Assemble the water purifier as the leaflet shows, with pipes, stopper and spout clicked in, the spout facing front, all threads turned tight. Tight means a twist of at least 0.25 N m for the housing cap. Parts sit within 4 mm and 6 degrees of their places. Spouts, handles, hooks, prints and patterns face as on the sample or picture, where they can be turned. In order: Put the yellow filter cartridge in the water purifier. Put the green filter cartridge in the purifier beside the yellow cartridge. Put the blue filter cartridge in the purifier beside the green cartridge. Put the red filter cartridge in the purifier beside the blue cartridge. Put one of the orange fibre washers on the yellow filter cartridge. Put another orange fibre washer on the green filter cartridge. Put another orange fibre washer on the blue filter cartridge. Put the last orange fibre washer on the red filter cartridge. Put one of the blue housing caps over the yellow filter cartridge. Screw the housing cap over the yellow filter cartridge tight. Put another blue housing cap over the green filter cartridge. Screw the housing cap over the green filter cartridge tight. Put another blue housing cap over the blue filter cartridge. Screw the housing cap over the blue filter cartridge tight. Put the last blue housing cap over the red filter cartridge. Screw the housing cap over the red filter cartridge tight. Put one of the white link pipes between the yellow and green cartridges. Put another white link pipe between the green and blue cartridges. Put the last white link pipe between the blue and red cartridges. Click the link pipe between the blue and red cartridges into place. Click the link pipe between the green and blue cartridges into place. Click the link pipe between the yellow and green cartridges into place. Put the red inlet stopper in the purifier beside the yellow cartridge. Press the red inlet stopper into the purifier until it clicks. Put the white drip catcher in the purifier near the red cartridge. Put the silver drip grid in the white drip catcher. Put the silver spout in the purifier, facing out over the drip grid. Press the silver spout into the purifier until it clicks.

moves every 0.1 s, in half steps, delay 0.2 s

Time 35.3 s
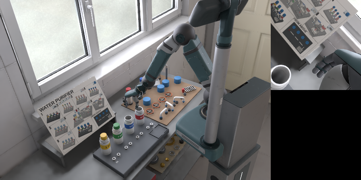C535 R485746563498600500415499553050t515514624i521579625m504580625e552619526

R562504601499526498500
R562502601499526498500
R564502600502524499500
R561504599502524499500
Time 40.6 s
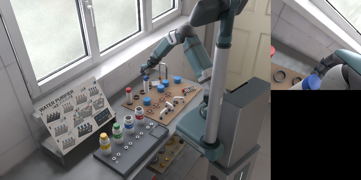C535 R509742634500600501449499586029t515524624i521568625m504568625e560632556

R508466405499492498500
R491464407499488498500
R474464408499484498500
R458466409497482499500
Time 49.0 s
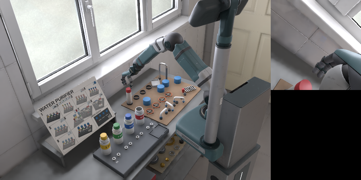C535 R476749624500600500433500574050t515514624i521579625m504580625e544641554

R499520498
R500530500
R500534500
R500528500
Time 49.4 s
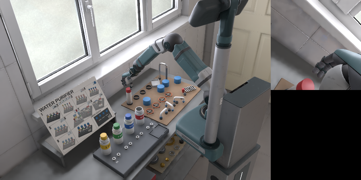C535 R476752624500600500433500574050t515514624i521579625m504580625e544642555

R500518500
hold
hold
hold
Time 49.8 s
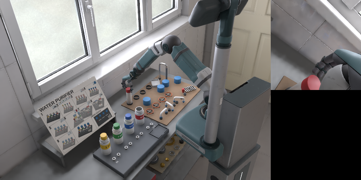C535 R476758624500600500433500574050t515514624i521579625m504580625e542645557

Rt500506500i500495500m500495500
hold
Ri500495500m500495500
Rt500504500i500495500m500495500
Rt500504500i500495500m500495500
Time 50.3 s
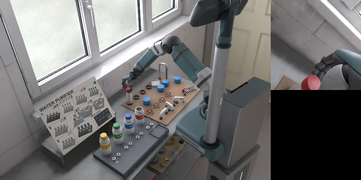C535 R476757624500600500433500574041t515519624i521575625m504575625e542645557

Rt500504500i500495500m500495500
Rt500504500i500495500m500495500
Rt500499500i499500500m500495500
Rt500502500i500499500m500499500
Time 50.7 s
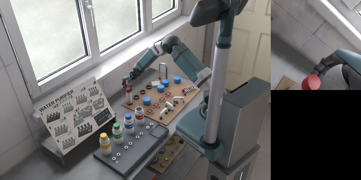C535 R476757624500600500433500574032t515522625i521570625m504570625e542645557

Rt500510498i500495499m500499499
Rt501518496i500490497m501497498
Rt501521494i499487496m501494497
R500498500
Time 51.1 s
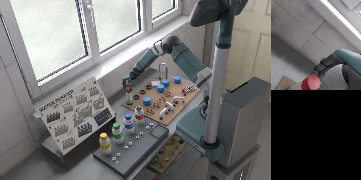C535 R476757624500600500433500574030t515523625i521569625m504569625e542645557

R500494500i499487497m500493498
R503482496
R505470491t502519495
R507458477500498500500
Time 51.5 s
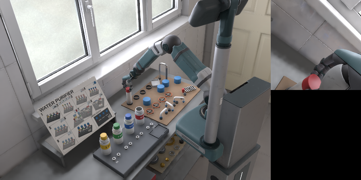C535 R476757624500600500433500574029t515525624i521568625m504568625e542645556

R511446459500496500500
R518440440500494500500
R523442424499494498500
R525444414499492498500
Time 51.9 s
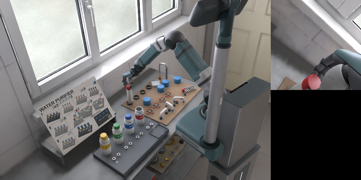C535 R478747617499600500431499573029t516524624i521568625m504568625e546637551

R525444410500492500500
R526444407500492500500
R526444407497490499500
R526448407497490499500
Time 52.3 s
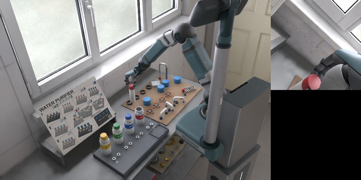C535 R484734598499600501427499569029t516524624i521568625m504568625e554623538

R527452405499488498500
R525460408499488498500
R522470416498488501500
R516482432498490501500
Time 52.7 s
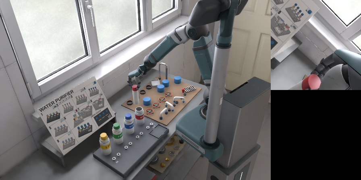C535 R490724581499600501422499563029t516524624i521568625m504568625e566613523

R511492453497494499500
R505496473497496499500
R501498488
hold
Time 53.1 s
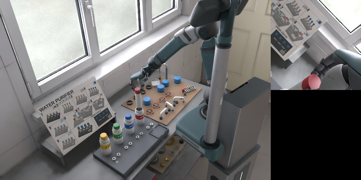C535 R494720566499600500418499557029t516524624i521568625m504568625e575609515

hold
hold
R500504500
R500510500501502502500
R502514499
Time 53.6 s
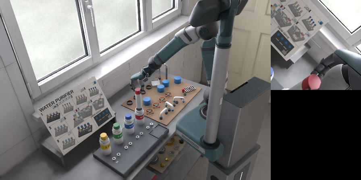C535 R494720565499600500418500557029t516524624i521568625m504568625e575609514

R502516499501502502500
R502518499
R500518500
R500514500
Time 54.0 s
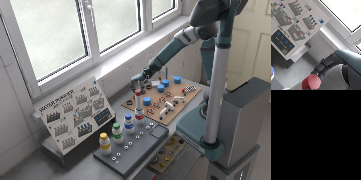C535 R495723565498600500418498558029t516524624i521568625m504568625e574610515

R500510500
hold
hold
hold
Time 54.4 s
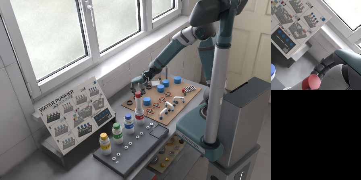C535 R495726565498600500418498558029t516524624i521568625m504568625e572610516

R500508500
R500520500
R500536500
R500548500
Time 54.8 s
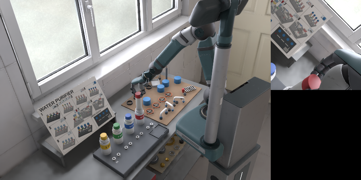C535 R495727565498600500418498558029t516524624i521568625m504568625e571611517

R500556500
R500558500
R500558500
R500554500
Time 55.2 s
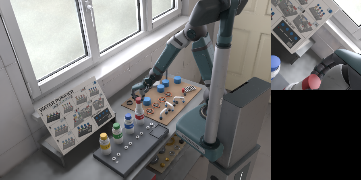C535 R495739565498600500418498558029t516524624i521568625m504568625e564613522

R500544500
R500532500
R502520499
R502510499
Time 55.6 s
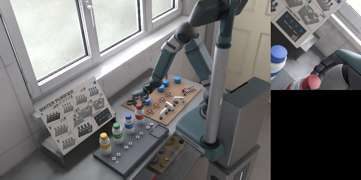C535 R494750565498600500418498558029t516524624i521568625m504568625e555619528

hold
hold
Rt500514496i500490497m500495498
Rt500505499i500496499m500498499
Rt500499500i500501500m500501500
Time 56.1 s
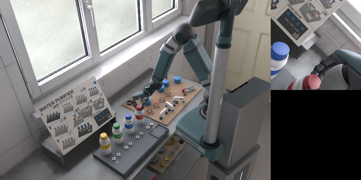C535 R495752565498600500418498558029t516524624i521568625m504568625e553620529

Rt500497500i500504500m500504500
Rt500496500i500505500m500505500
Rt500484500i500518500m500517500
Rt500482500i500519500m500519500
